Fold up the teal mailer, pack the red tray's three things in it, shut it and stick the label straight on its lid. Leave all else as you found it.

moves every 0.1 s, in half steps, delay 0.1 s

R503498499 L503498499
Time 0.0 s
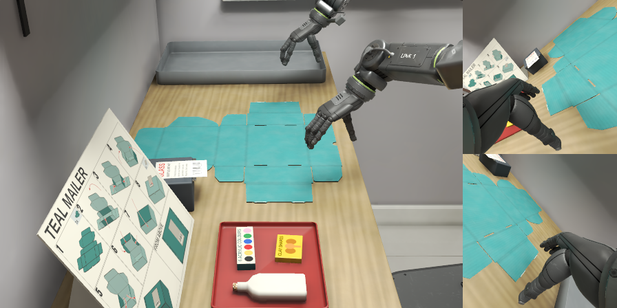C528 R546646672500600500401500484081t513490603i518589604m503590605r489590602l476588586e623573720 L552649548500600500599500516081t513510603i518411604m503410605r489410602l476412586e612583488

B501499494
B504495479
B508491461
B511489449
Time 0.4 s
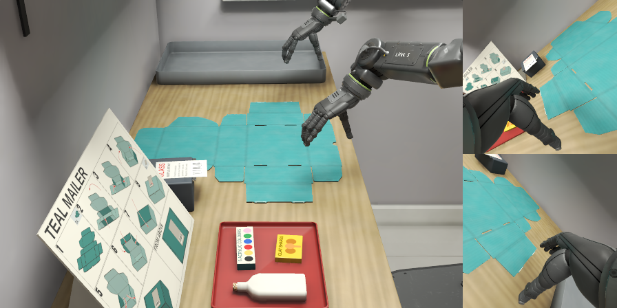C528 R548646677500600500401500488081t513490603i518589604m503590605r489590602l476588586e625573722 L549649553500600500599500512081t513510603i518411604m503410605r489410602l476412586e609583490

B511489447
B509490455
L505498497 B505494472
hold
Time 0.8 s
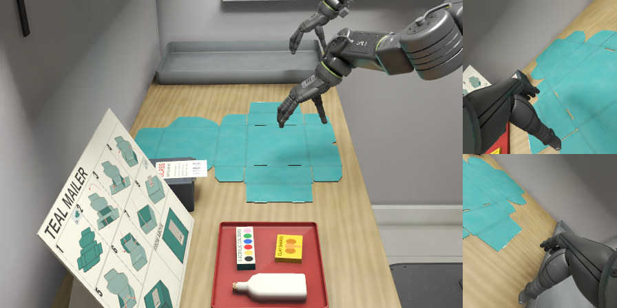C528 R555647698500600500400500502081t513490603i518589604m503590605r489590602l476588586e639573730 L538649575501600499600499498081t513510603i518411604m503410605r489410602l476412586e588583504

hold
hold
hold
hold
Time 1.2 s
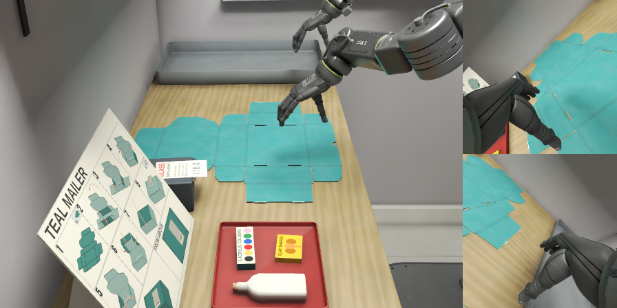C528 R556646697500600500400500503081t513490603i518589604m503590605r489590602l476588586e641572731 L539649575500600500600500497081t513510603i518411604m503410605r489410602l476412586e587583505

hold
hold
hold
hold
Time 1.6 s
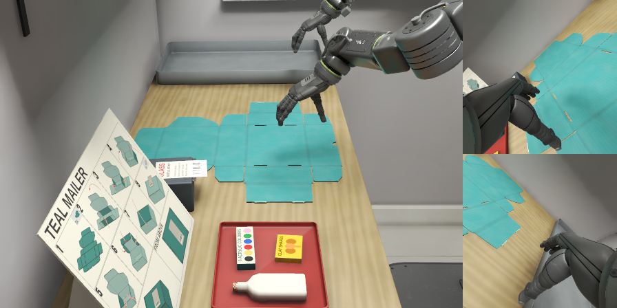C528 R556646698500600500400500503081t513490603i518589604m503590605r489590602l476588586e640573731 L538649576500600500600500497081t513510603i518411604m503410605r489410602l476412586e586583506

hold
hold
hold
hold
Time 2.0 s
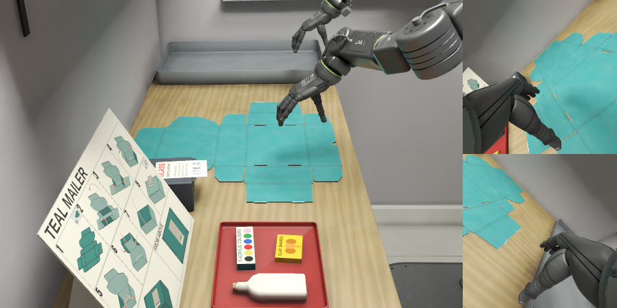C528 R556646698500600500400500503081t513490603i518589604m503590605r489590602l476588586e640573731 L538649575500600500600500497081t513510603i518411604m503410605r489410602l476412586e586583506

L503498499
R503496499e499502502 Le498504499
Re499502504 Le499508497
Re498502506 Le497512495
Re496502505 L501496498e497516495
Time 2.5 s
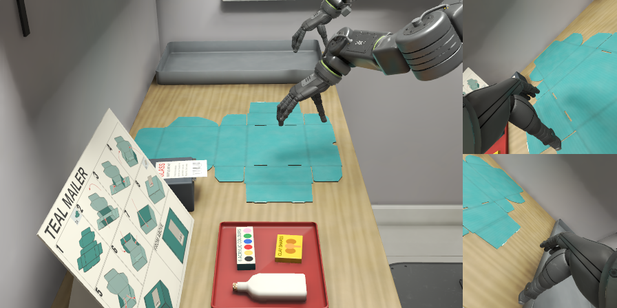C528 R556646698500600500400500503081t513490603i518589604m503590605r489590602l476588586e640573731 L539649575500600500600500497081t513510603i518411604m503410605r489410602l476412586e586584505

Re496504507 Le496518494
Re496502507 Le496522492
Re496502507 Le496524492
R503496499e496500507 Le496526492
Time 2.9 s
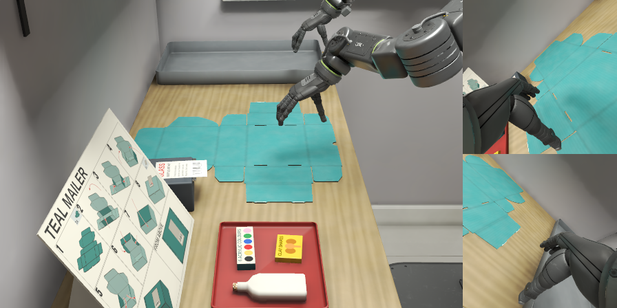C528 R556646698500600500400500503081t513490603i518589604m503590605r489590602l476588586e640573732 L538649575500600500600500497081t513510603i518411604m503410605r489410602l476412586e586587504

Re496500507 Le496528494
Re494498504 Le494528494
Re495496503 L503498499e494530494
Re496496501 Le494532494
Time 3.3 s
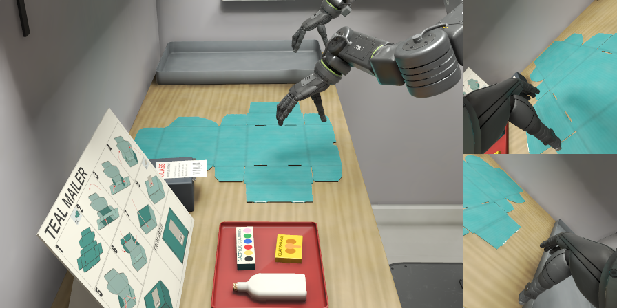C528 R556646698500600500400500503081t513490603i518589604m503590605r489590602l476588586e639572733 L538649575500600500600500497081t513510603i518411604m503410605r489410602l476412586e585591503

Re496494499 Le496534494
Re497494497 Le495532496
Re497496495 Le495530496
Re500498494 Le492524497
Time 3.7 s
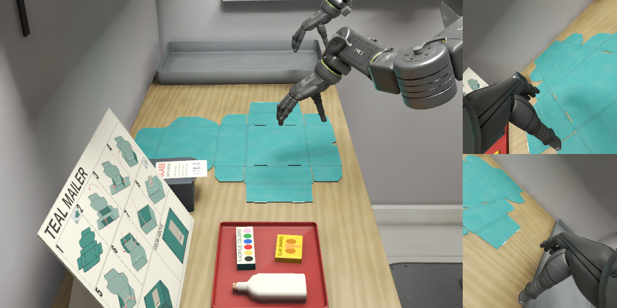C528 R556646698500600500400500503081t513490603i518589604m503590605r489590602l476588586e638571733 L538649575500600500600500497081t513510603i518411604m503410605r489410602l476412586e585596502

Re501498492 Le491516497
R503500499e503500491 Le491508497
Re504500489 L503500499e490504499
Re504502487 Le490504499
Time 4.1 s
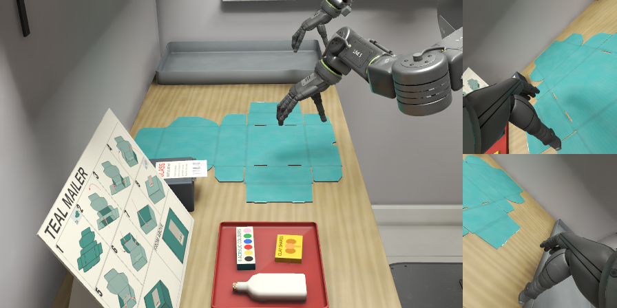C528 R556646698500600500400500503081t513490603i518589604m503590605r489590602l476588586e639570732 L538649575500600500600500497081t513510603i518411604m503410605r489410602l476412586e583599501

Re504502487 Le494502500
Re506504489 Le496502499
Re503504491 Le496502499
R503500499 L503502499
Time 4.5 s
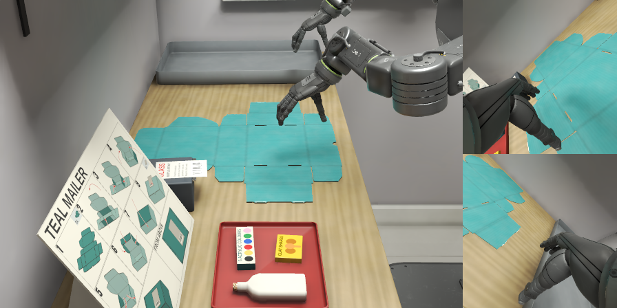C528 R556646698500600500400500503081t513490603i518589604m503590605r489590602l476588586e640570730 L538649575500600500600500497081t513510603i518411604m503410605r489410602l476412586e582600501

Re502504494 Le498502499
hold
hold
hold
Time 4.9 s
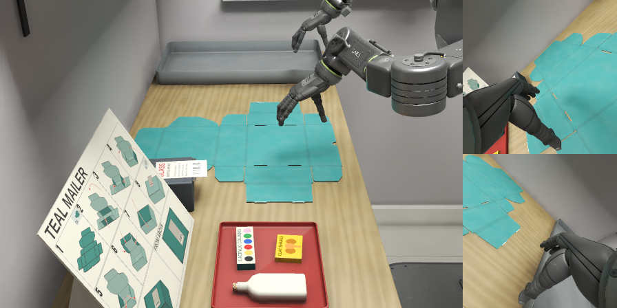C528 R556646698500600500400500503081t513490603i518589604m503590605r489590602l476588586e640570729 L538649575500600500600500497081t513510603i518411604m503410605r489410602l476412586e582600501

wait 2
R502500501
R502500507499502502500e507514504
R500500513497502501500e515532511
R496500518495502503500e518548515
R494502517495500503500e519570519
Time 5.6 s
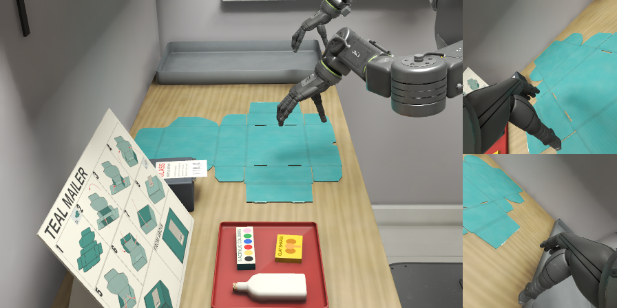C528 R556646699500600500400500503081t513490603i518589604m503590605r489590602l476588586e641572729 L538649575500600500600500497081t513510603i518411604m503410605r489410602l476412586e582600501

R488508511493496502500e514580520
R480512496491490501500e502598520
R472514478489482501500e486604516
R460510455490472499500e463602509
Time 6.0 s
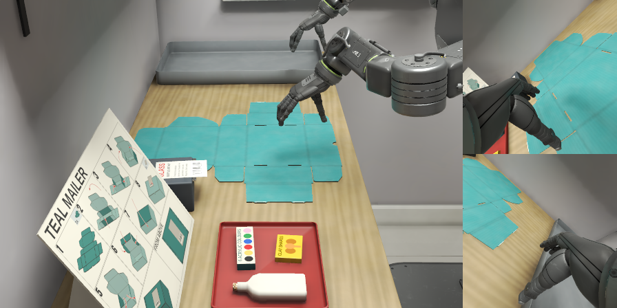C528 R554647701499600495400499502081t513490603i518589604m503590605r489590602l476588586e644583732 L539649575500600500600500497081t513510603i518411604m503410605r489410602l476412586e582600501

R452506435494464500500e444596502
R447498419497456501500e423580495 Le498502499
R446488408501450503500e413562490
R450476405505448504500e405540483
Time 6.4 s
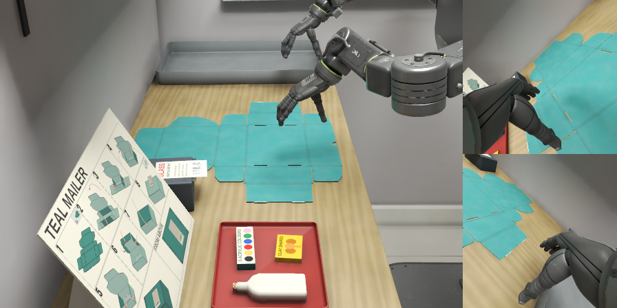C528 R547649693501600491401499485081t513490603i518589604m503590605r489590602l476588586e637599733 L538649575500600500600500497081t513510603i518411604m503410605r489410602l476412586e582600501

R455470409509448503500e409520482
R462466420511454504500e416502480
R469468435511460504500e427494480
R477472450511470504500e444490483
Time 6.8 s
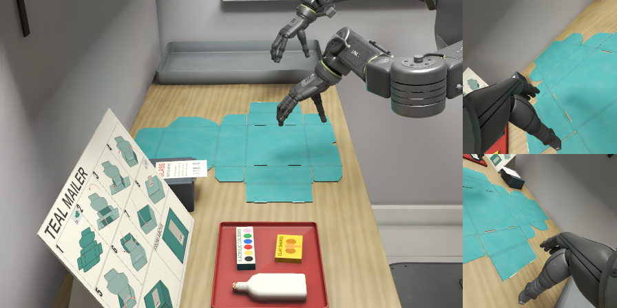C528 R539645678501600495409499458081t513490603i518589604m503590605r489590602l476588586e623604731 L538649575500600500600500497081t513510603i518411604m503410605r489410602l476412586e582600501

R487480468508480503500
R493488483
hold
hold
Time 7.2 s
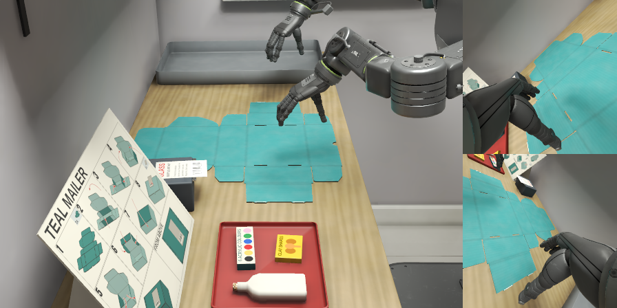C528 R536642672501600500416500446081t513490603i518589604m503590605r489590602l476588586e616602728 L538649575500600500600500497081t513510603i518411604m503410605r489410602l476412586e582600501

hold
R503498499
hold
R505496497
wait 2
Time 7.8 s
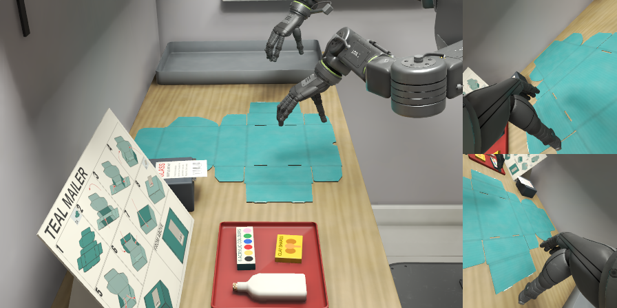C528 R536641672500600500416500445081t513490603i518589604m503590605r489590602l476588586e616602728 L538649575500600500600500497081t513510603i518411604m503410605r489410602l476412586e582600501

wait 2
Lt504498501i500498499
Lt528480501i501489495m500493499r500498499
Lt548454491i503481490m500483496r499490496l498497498
Lt545432474i504472480m500468486r497480490l495492494
